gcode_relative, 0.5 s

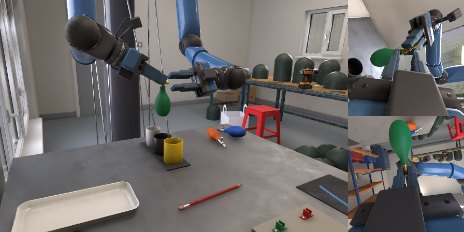R 430 -113 226, 9 86 -50, -99 11 0, 10. L 434 -68 216, -10 -99 -1, -52 5 85, 28. Base. Camera 1005 -459 304, -80 54 -27, 56 83 1

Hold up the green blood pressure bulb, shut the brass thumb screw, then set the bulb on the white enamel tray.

T1 G91 G1 X0.0 Y0.0 Z0.0 A0.0 B0.0 C0.0 S0.2
T2 G91 G1 X2.8 Y28.1 Z0.1
